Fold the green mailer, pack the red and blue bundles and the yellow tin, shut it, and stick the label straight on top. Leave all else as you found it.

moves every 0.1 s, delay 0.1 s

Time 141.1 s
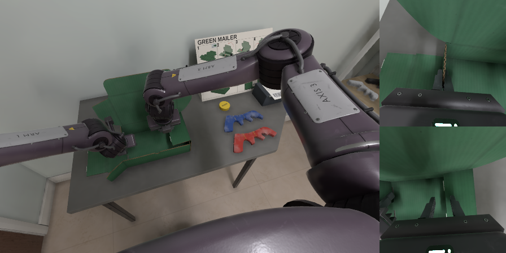C553 R473645354496594535596494527036e542549325 L427659347482582554595500531003e390556271 E483553

R511522510508503497464
R514520512511503497500
R514517512512503498500
R513512512511502499500
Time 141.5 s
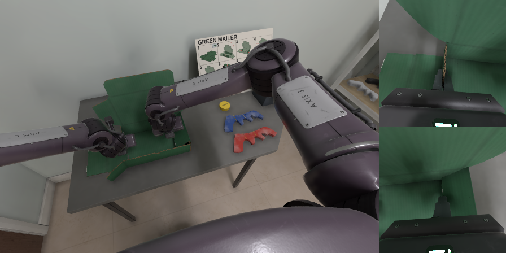C553 R477653357501589546597487523000e540552325 L427659347482582554595500531003e391556271 E483553

R514508513510502499500
R516506513509501500500
R521505512507501500500
R526503511504501500500e515496501
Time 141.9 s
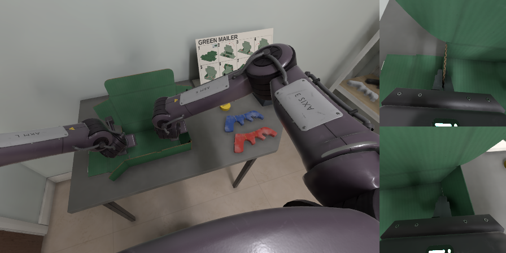C553 R482656362501581559597486519000e543555325 L428659347483582555595499530003e391556271 E483553

R527501509503501499500
R525499508
R521499507
R517499505
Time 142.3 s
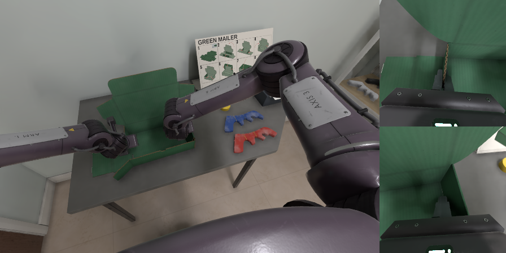C554 R488656363500580560597487519000e547553325 L430659347486582556596498527003e391556270 E483553

R514502504
R512508504502502496500
R511512503502502495500
R509518502502502496500
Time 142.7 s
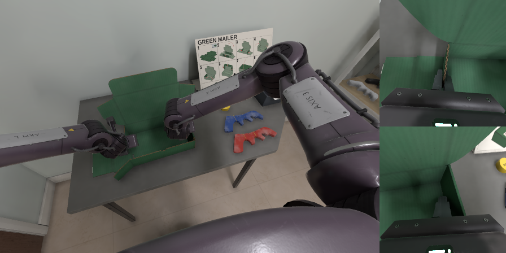C554 R488657364502580560597484517000e546554325 L429659347486582556596498527004e390556271 E483553

R508522502501503497500
R507521501
hold
hold
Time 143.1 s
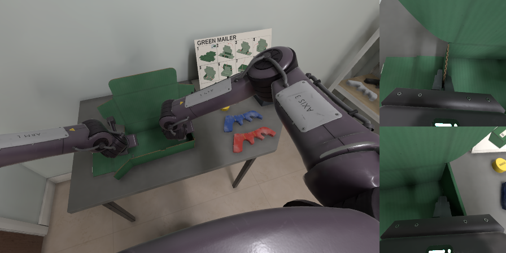C553 R489659365508580560597479515000e542556326 L429660348486582555596498528003e390556272 E483553

hold
R503517502503500503500
R503516502
hold
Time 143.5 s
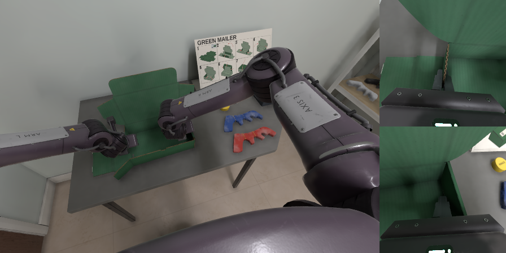C553 R489659365509580559596477515000e541557326 L429659348486582555596498527003e390556272 E483553

hold
hold
hold
hold
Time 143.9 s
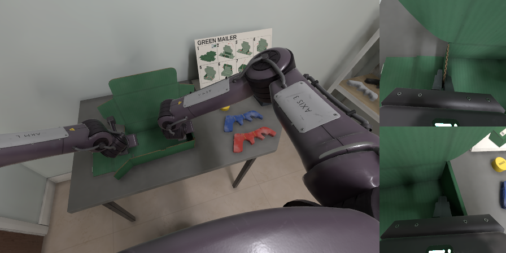C553 R490659365510580559596477515000e541557326 L429659348486582555596498527003e390556272 E483553

hold
hold
R501502507503496507500 L487515494
R502492510502492509500 L485518494
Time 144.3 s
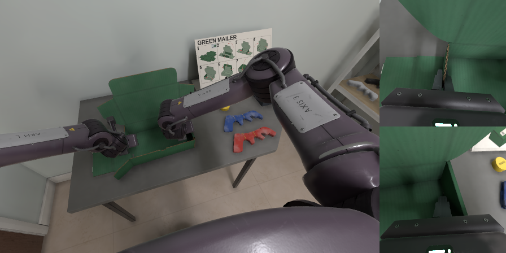C553 R489659365507581558596480517000e543555326 L429659348486582556596498527004e390556272 E483553

R507491511
R509494508
R511496507e517502499
R512499506503500500500e515505499
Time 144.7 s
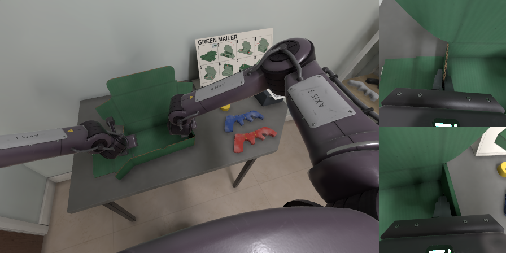C554 R490656366499581558596485522000e550553325 L429660347486581556596497527003e390556271 E483553

R513505505503501499500e508506500
R513511505504502497500
R512516505504503496500
R512521505503504496500
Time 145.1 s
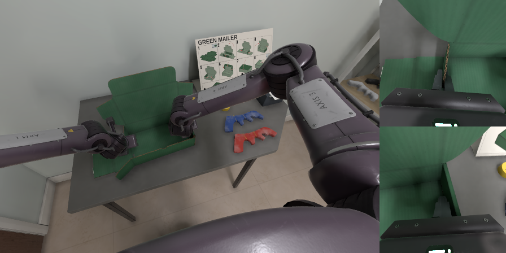C553 R490658367500580560596484522000e550555326 L429660348486582556596498527004e390556272 E483553

R513523505
hold
hold
hold
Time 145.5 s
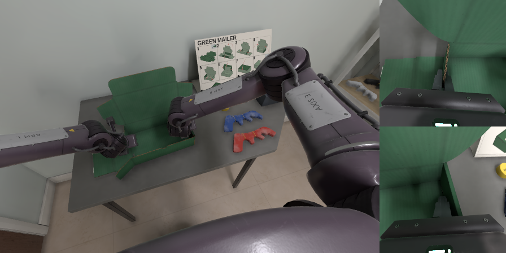C553 R489658368501579561596482522000e549556327 L428660349486582556596498527004e390557273 E483553

R513522504501503498500
R511523504
R510524503
R510525503
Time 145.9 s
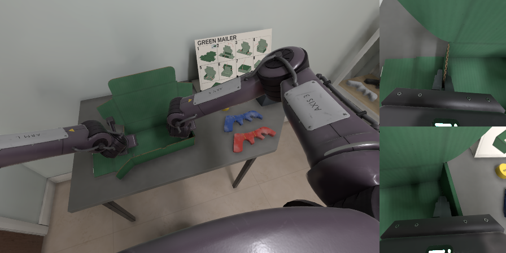C553 R489658368501579561596481522000e548556327 L428660349486582556596498528003e390557273 E483553

R510525503
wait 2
R502514506500500502500
R495503508498496504500
R492494508496496504500
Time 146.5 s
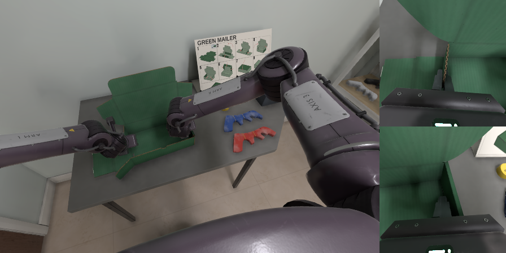C553 R488658368499581559595483525000e549555327 L428660348485582556596498528003e390557272 E483553

R492486501493496504530
R489474493489495505500
R487469488487494506500
R491479492491496504500
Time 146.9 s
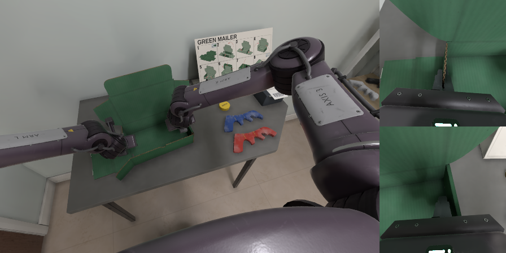C554 R485652366491587549594491532000e553550325 L427660347484582555596499529003e390556271 E483553

R497493498
hold
hold
hold
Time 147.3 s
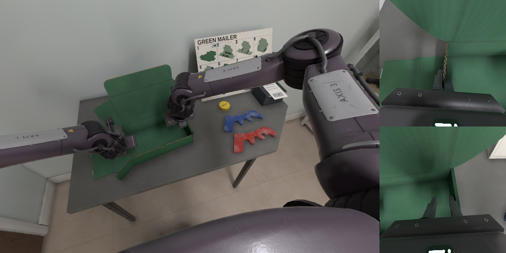C554 R483647365486590542593497536030e556547325 L427660347484582555596499529003e390556271 E483553

hold
hold
R498501500
R497502501
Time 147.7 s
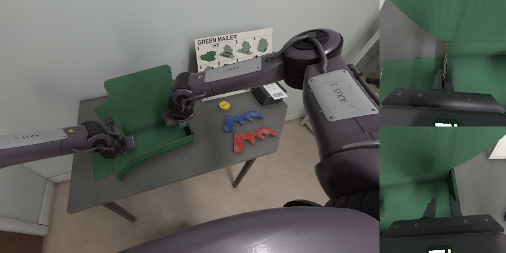C554 R483647365486590542593497536030e556547325 L427660347484582556596499529003e390556271 E483553

R497502501
hold
hold
R497484503496496500500
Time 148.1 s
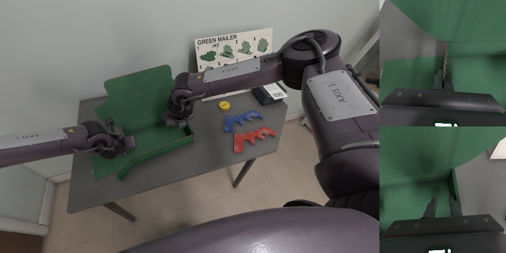C554 R483647365486590542593497536030e556548325 L427660347484582556596499529003e390556271 E483553

R497470506494493500500e506481498
R506474511496495500500
R516489512498498500500
R516504513500500501500
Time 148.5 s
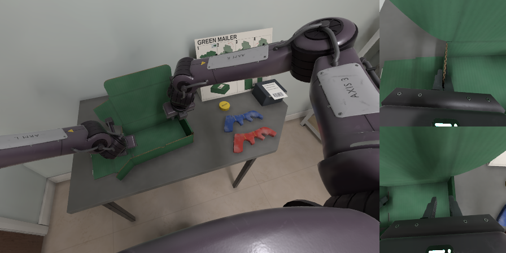C553 R485638368484592536590500543030e561542324 L427660347484582556596499529003e390556271 E483553

R510516511502500501500
R503528508504500501500
R498534506505500502488
R496533505506500503500
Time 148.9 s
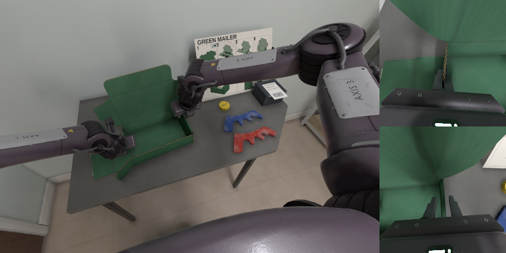C554 R489646373482590539590500543030e562548324 L427660347484582555596499529003e389556271 E483553

R497527504506500503500
R498518503504500502500
R499510501
hold
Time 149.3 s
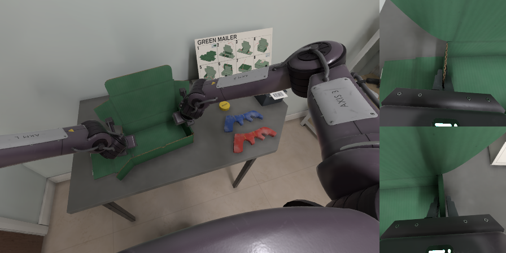C554 R488656374478587545590501543018e562553324 L427660347484582555596500529003e390556271 E483553

R499504500
hold
R499503500501500499482
hold
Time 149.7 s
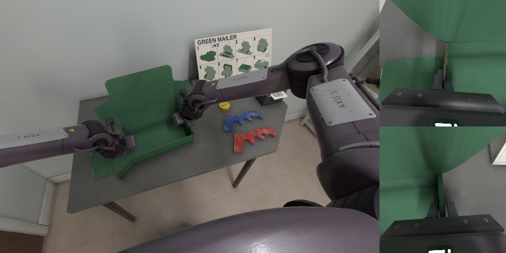C553 R488656375478587544590501543018e562553325 L427660347484582555596500529003e390556271 E483553

hold
hold
hold
hold
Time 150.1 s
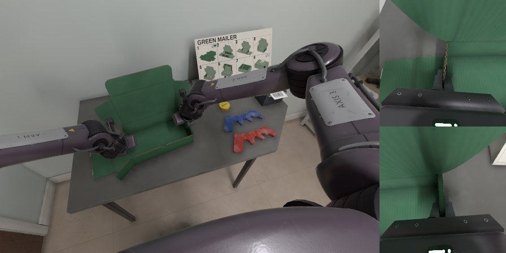C553 R488656375479587545590500543009e561553325 L427660347484582555596500529003e390556271 E483553

R499504500
R499510500
R499517500
R499522500e495511500
R500526500e495512500
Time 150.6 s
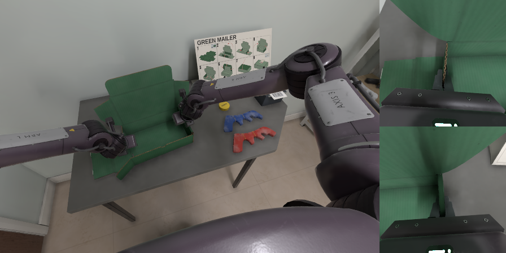C553 R487657376479587545590500543009e560554326 L427660348484582555596500529003e390557273 E483553

R500527500e494513500
R500527500500500500500e496512500
hold
hold
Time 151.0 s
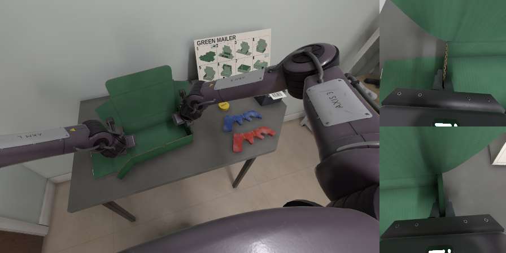C553 R487657376479587545591500543009e560554326 L427661349484582555596500529003e390557273 E483553

R500526499 L496508496497495500520
R501525498 L499501496497492500500
R502523497 L501494498497490500500
L504485498497490499500
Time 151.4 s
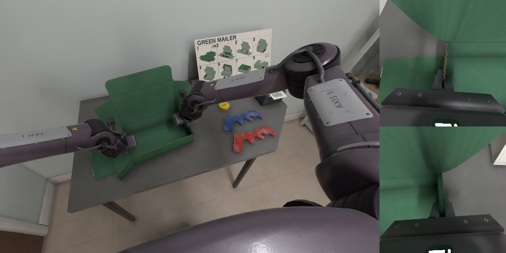C553 R488657375478587544590500543009e561554325 L428660347480583553594500535005e392558274 E483553

R502522496 L512470490494495495500
L517459480490500492477
L520457476490502490500
L526463474491503490500
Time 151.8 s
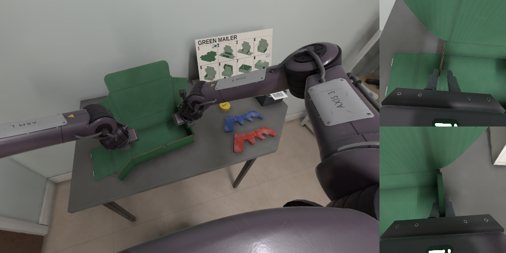C553 R488657375479587545590500543009e561554325 L432648342483588545591497541023e390553272 E483553

L536478474494503489500e496488495
R502521497 L546491475497504488500
L551497476499504487500
L550499478500504487500
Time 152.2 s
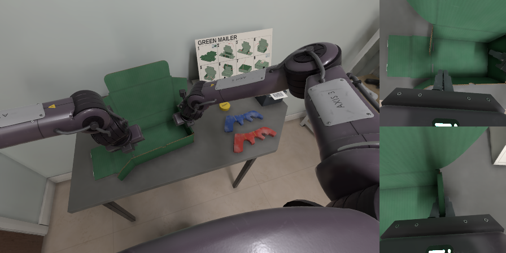C553 R488657375479587545590500543009e561554325 L451637329503593537592483536000e388549269 E483553

L547506488501504487500
L544514500501504488500
L541521513502504489500
L536525521503503490500e513523510
